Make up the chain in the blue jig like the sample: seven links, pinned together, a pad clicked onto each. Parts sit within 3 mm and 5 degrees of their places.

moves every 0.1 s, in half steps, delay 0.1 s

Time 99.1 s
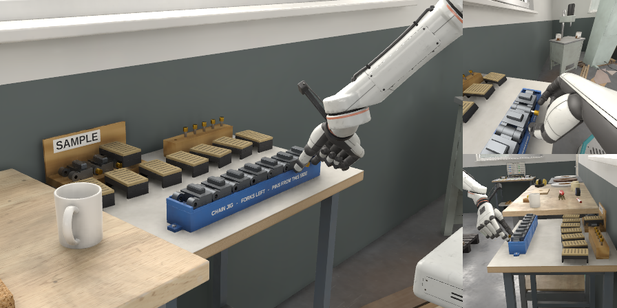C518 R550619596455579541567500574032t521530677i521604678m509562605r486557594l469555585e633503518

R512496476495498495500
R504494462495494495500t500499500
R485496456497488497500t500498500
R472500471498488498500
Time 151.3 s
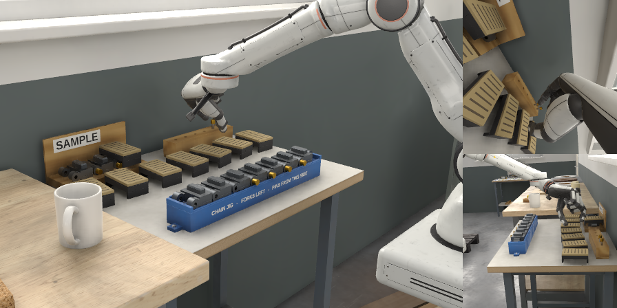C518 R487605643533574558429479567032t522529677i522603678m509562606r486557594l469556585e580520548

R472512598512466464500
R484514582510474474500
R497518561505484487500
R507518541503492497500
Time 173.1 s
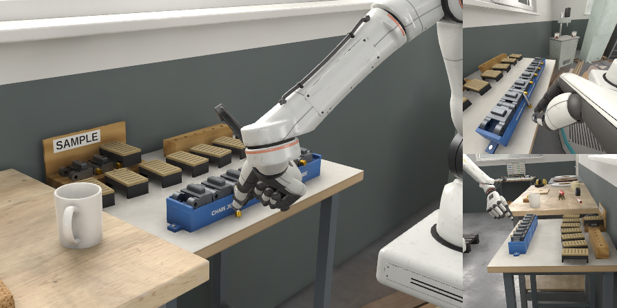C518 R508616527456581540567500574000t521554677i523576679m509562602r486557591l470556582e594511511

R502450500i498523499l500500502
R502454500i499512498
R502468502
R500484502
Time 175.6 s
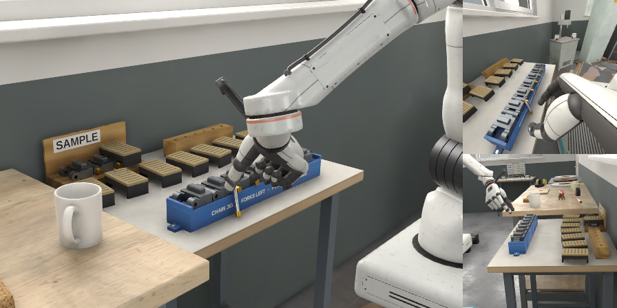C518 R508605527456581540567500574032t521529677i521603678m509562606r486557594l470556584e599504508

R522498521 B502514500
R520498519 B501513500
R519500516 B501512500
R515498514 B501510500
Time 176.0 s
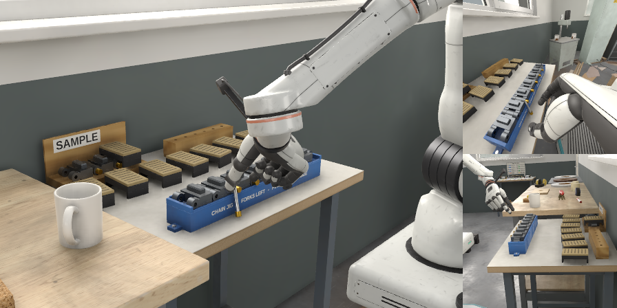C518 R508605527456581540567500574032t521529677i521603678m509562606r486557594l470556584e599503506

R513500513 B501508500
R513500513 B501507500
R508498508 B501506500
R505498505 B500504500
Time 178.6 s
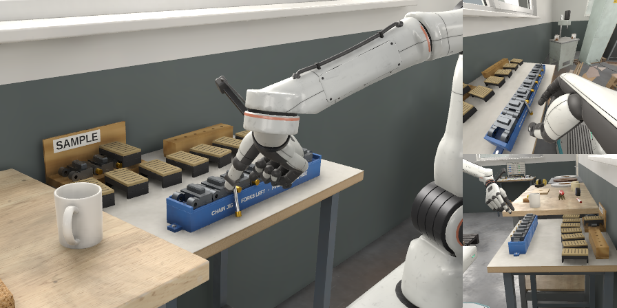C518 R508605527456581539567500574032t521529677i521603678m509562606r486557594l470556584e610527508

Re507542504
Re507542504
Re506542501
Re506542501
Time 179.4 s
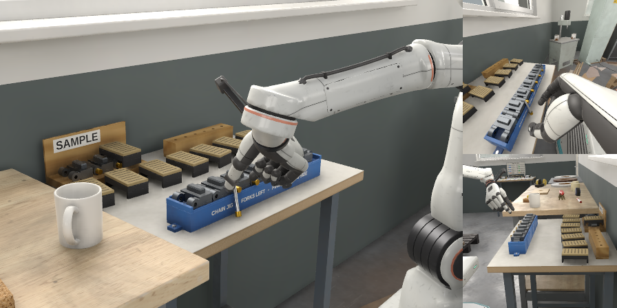C518 R508605527456581539567500574032t521529677i521603678m509562606r486557594l470556584e613544509

Re500518500
R502502500
hold
hold
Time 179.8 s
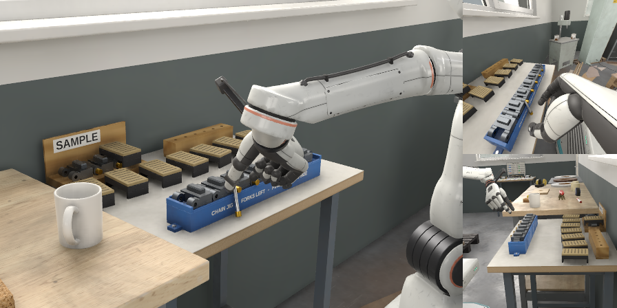C518 R508605527456581539567500574032t521529677i521603678m509562606r486557594l470556584e614546509

hold
R504516509507504506500
R511532517512508511500
R514546521517510516500t500501500
R515552524518512518500
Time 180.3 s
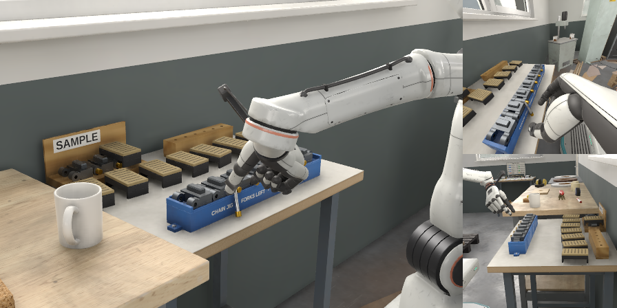C518 R509608529454577545570500572032t521529677i521603678m509562606r486557594l470556584e613546509

R517556524520514519500
R515554526518514518500
R509548525515510514500
R503540521510506508500
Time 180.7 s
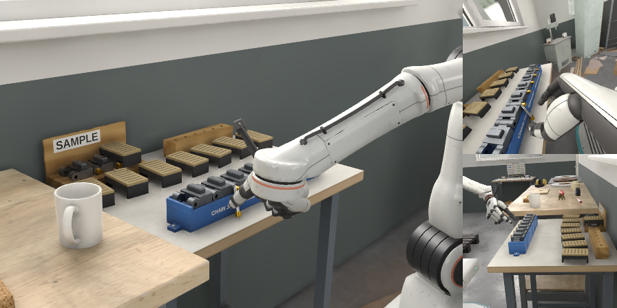C518 R512619535450562560576500564031t521530677i521603678m509562606r486557594l470556584e610546508

R498530518503504505500
R494522517500502502500
R495512511
hold
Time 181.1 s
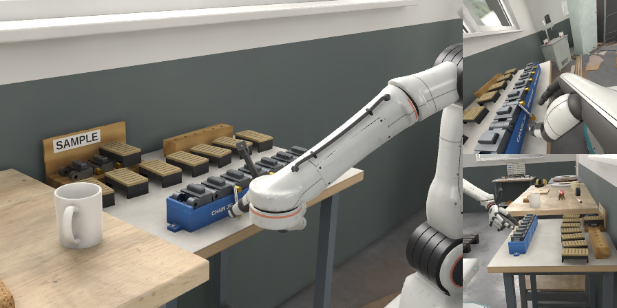C518 R511626540449556565579500562031t521530677i521603678m509562606r486557594l470556584e605546506

hold
hold
R499500504t500504500i500499501
R496504507t500509500i500493501
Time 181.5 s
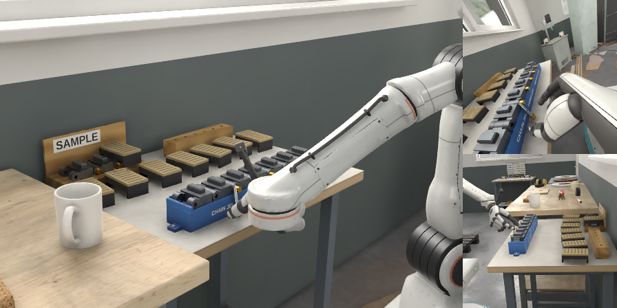C518 R511627540449556565579500562031t521530677i521603678m509562606r486557594l470556584e605546506

R494506509t500513500i500488500
R492508508t500502500i500494500
R494508509t501505499i501494499m500500499r500500499l500500499
R494506509t500502500i500497500m499500500r499500500l500500501
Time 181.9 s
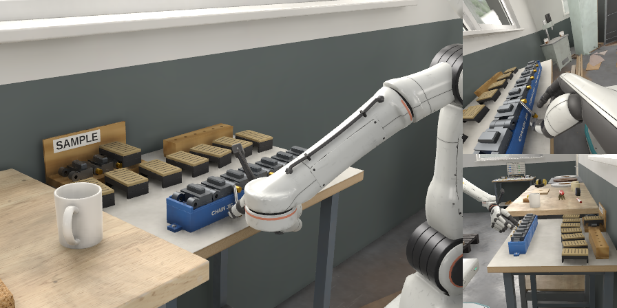C518 R509628542449556565579500562016t521541677i521594678m509562605r486557594l470556584e603546505

R494506509t500502499i500497499l500500501
R494506509t500504499i500494499m500500498r500500498l500500499
R496506509498500500500t500499500i500499500m500500501r501500500l501500500
R496504507t500503500i500497500m500500499r500500499l501500499
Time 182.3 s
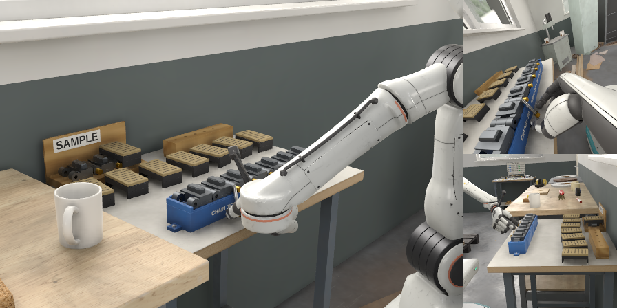C518 R508630543449556565579500562012t521543676i522590678m509562605r485557593l470556584e601546505

Rt500506499i500495499m500500496r500501497l500501497
Rt500508498i501492498r500500496l501500496
Rt500508498i501493498m500500495r500500496l501501496
Rt499495502i500505502m499500503r500500503l500500503
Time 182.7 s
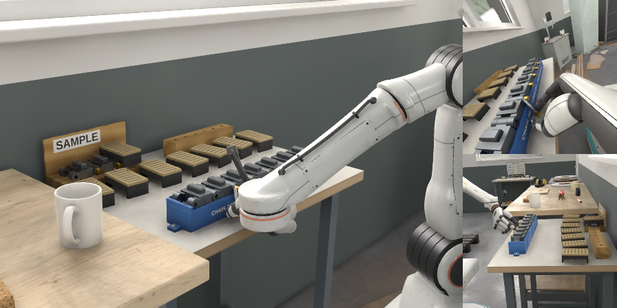C518 R507630544449557564579501562003t523549675i523584677m509562601r486557590l470556581e601546505

Rt498492502i499507502m499500503r500500503l500500502
Rt498491503i499507502r500500503l500500503
Rt497489502i499504500m500500503r500500502l500499502
Rt498488502
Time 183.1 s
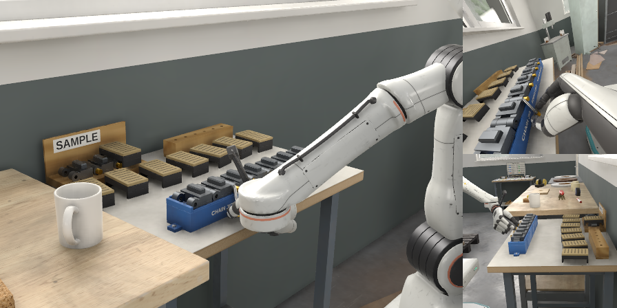C518 R507630544449557565579501562007t522547676i522589678m508562603r486557592l470556583e601546505

Rt497488501
Rt497488501i500501500
Rm499500500
R500504502500498498500t497490502
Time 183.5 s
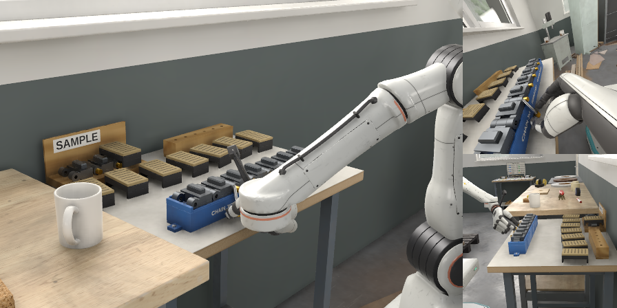C518 R507630544449557565579501562013t522542676i522591678m508562605r486557594l470555585e601546505

R500506502i500501500
hold
R497506503i501501500m499500500
hold
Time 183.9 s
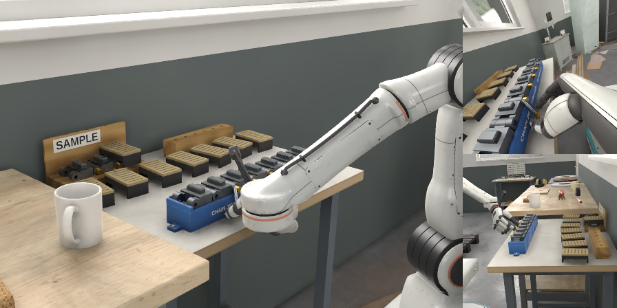C518 R508630544448557564578501562014t523541677i523591678m508562606r486557594l470555585e602546505

Rt495492501
Ri501501500
R500500502502492498500t494492501
R502498502504484501500
R503500503503480503500t494494501i499500500m499500500
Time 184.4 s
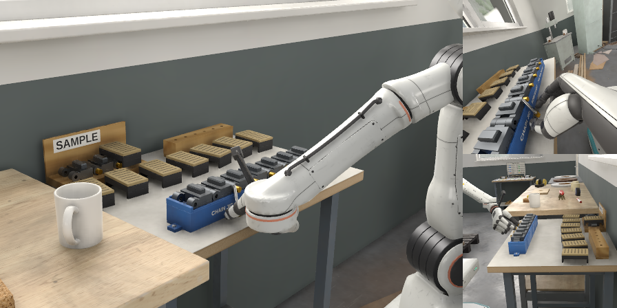C518 R508630544444555562574500567019t522537678i525591678m507562606r486557594l470555585e605546506

R503504505502480502500t495497500
R502506502502488500500t495499500
Rt495500499i500501500
R500506500t495501499
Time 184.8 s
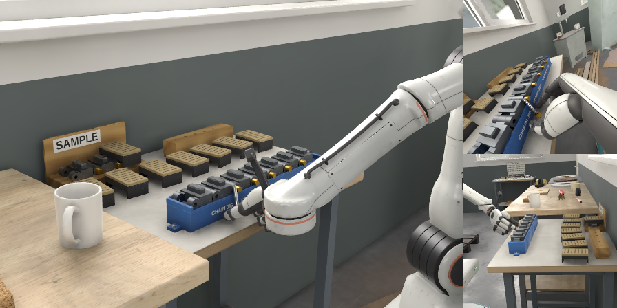C518 R507630544438554557568501573019t522536678i524591678m506562606r486557594l470555585e610546507

Rt494502499m499500500
Rt494502499i501500500
Rt494503499
R503502503t493498499i502506500m499499500
R506498499t493497499
R508492493500502500500m499500500
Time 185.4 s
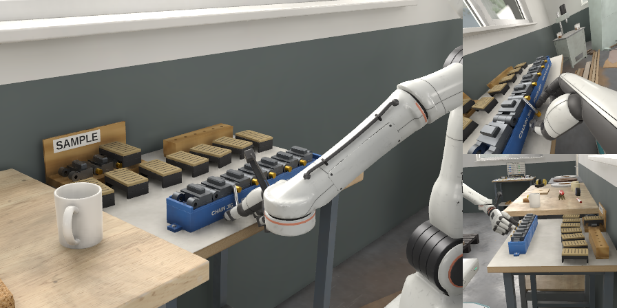C518 R507630544438554557568501573020t522537677i527594678m505562606r486557594l470555585e610546507

R509488488494518499500t495491500i500507500
R507486485490532500500t497488500i499508500
R502492490492524500500t503493500
Rt505499500
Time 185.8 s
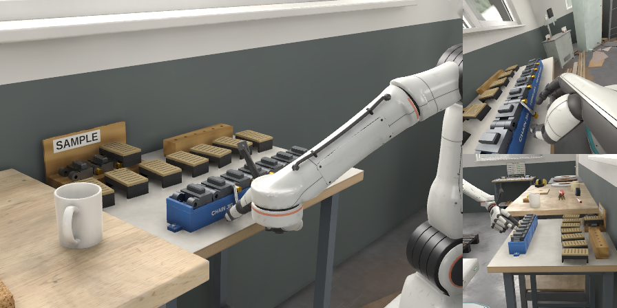C518 R509628541448557563579504562036t516526676i527604678m505562606r486557594l470555585e605546506

hold
Rt503502500
hold
hold
R508478493i499500500
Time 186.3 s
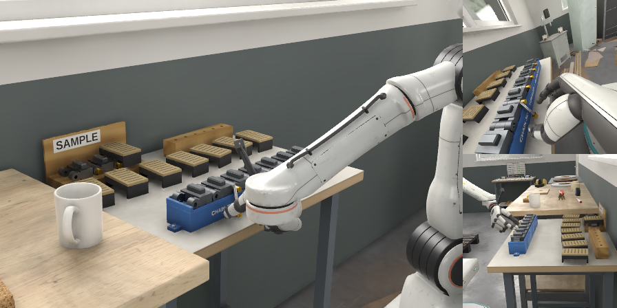C518 R509628542448557563579504561034t521528676i527605678m505562606r486557594l470555585e605546506

R513460487m501500500
R516454483500500500500
R514460485i499500500
R508474492
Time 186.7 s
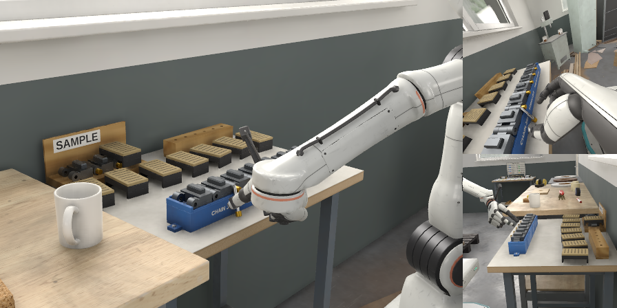C518 R512620538448557563579504561034t522528676i526605678m506562606r486557594l470555585e609546507

R504490499i499500500
hold
Rm501500500
R500500502i499500500
hold
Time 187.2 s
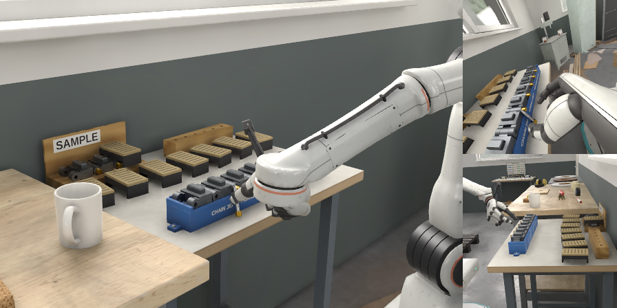C518 R513618538448557563579504561034t522528676i526606678m506562606r486557594l470555585e611546508

R500500502i499499500
R500500502i498499500
Ri500499500m501500500
Ri499500500
hold
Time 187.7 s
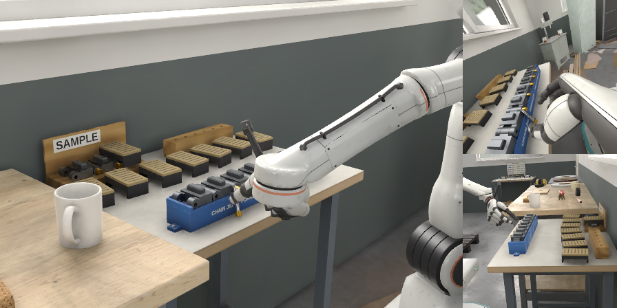C518 R512618538448557563579504561034t522528676i524605678m507562606r486557594l470555585e611546508

hold
Rt500499501i499502501m500500501
Rt499490502i501511502m500501513
Rt499475502i504527502m499520548
Rt500468500i506534499m500552565
Rt501469497i506524498m500581551
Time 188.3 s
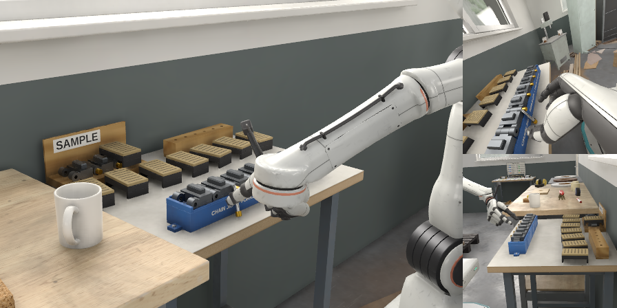C518 R512618538448557563579504561054t521516678i525620681m507564627r486557594l470555585e611546508

Rt501480497i507515497m502557522
Rm502532502
Rm501513499
hold
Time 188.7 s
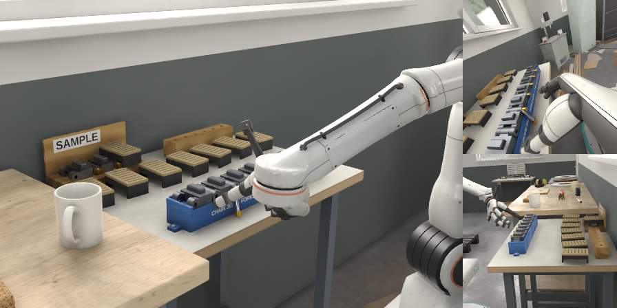C518 R512618538448557563579504561136t522485675i533646678m509640678r486557594l470555585e611546508

Ri500503499
Ri498503499m499486500
Ri493502499m498452490
Ri490501499m499425459
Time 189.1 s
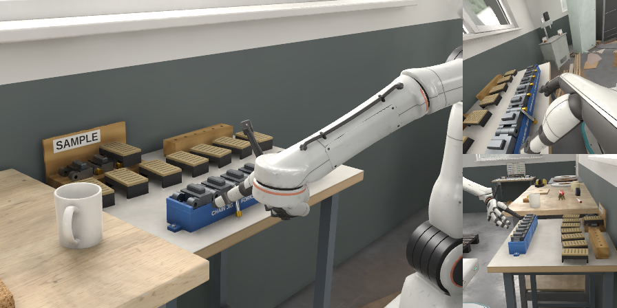C518 R512618538448557563579504561136t522484675i533648677m509645678r486557594l470555585e611546508

Ri491500499m501436436
Rm504467449
Rm501491476
Rm500497490
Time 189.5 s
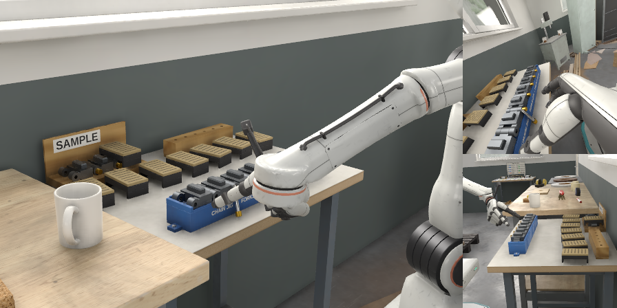C518 R512618538448557563579504561101t522484675i522648676m509564617r486557594l470555585e611546508

Rm500500493
hold
Rt499510502i499488502
Rt499516502i499482502
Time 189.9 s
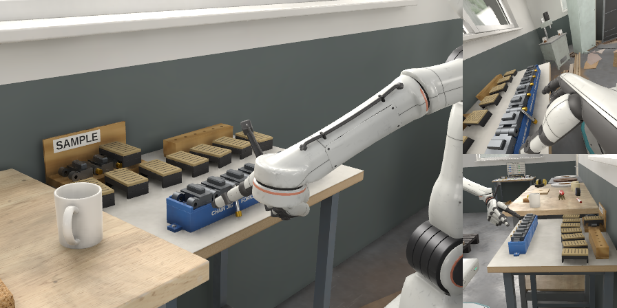C518 R512618538448557563579504561100t522484675i522649676m509562606r486557594l470555585e611546508

Rt500515501i500484501
Rt500510500i500488500
Rt500509499i500488500
Rt500511500i500487500
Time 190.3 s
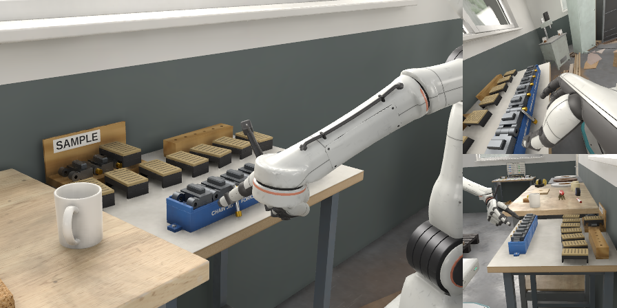C518 R512618538448557563579504561072t521502677i521628678m509562606r486557594l470555585e611546508

Rt500511500i500488500
Rt500511500i500488500
Rt500510500i500488500
Rt500510500i500495500
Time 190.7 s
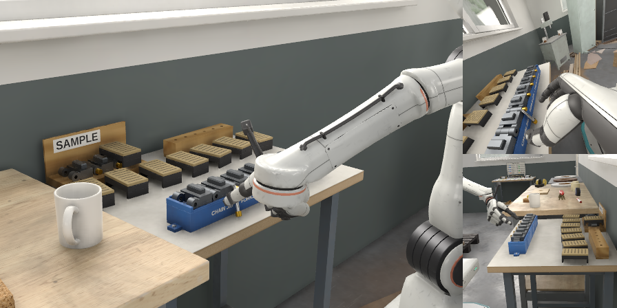C518 R512618538448557563579504561048t521517677i521610678m509562606r486557594l470555585e611546508

Rt500510500i500495500
Rt500499500i500498500
Rt500502499i500492499m500500498r500500498l501500498
Rt500503500i500499500m500499500r499500500l501500500
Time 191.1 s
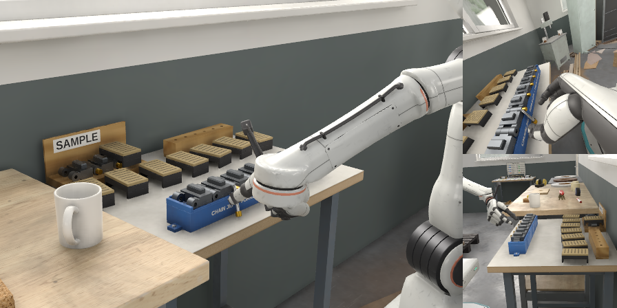C518 R512618538448557563579504561038t521524677i521604678m509562605r486557594l470555585e611546508

Rt500504500i500499500m500500501
Rt500507500i500496500m500500498r500501498l500501499
R499504504t500501500i500501500m500500501r501500500l500500501
R496516507t500501500m500500501r500500501l500500501
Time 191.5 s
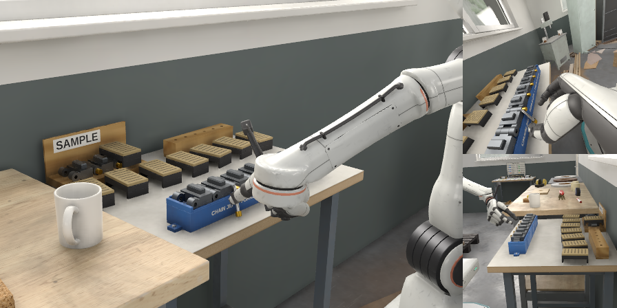C518 R512618538448557563579504561031t521529677i522601678m509562604r486557593l470556584e611546508

R496524509
R495528511
R495528511
R496526509
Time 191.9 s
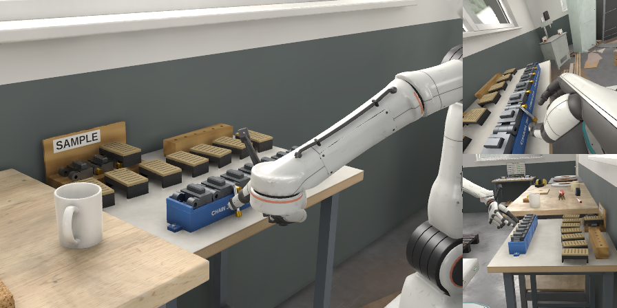C518 R511624540448557564579504561031t521530677i522603678m509562605r486557594l470556585e607546507

R498520508
R499508504
hold
hold
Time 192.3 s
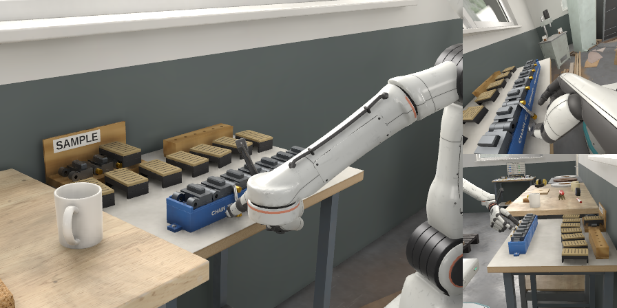C518 R510627541448557564579504561031t521530677i522603678m509562605r486557594l470556585e606546506

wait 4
R502498500
hold
hold
R499502504t500502500i500498500
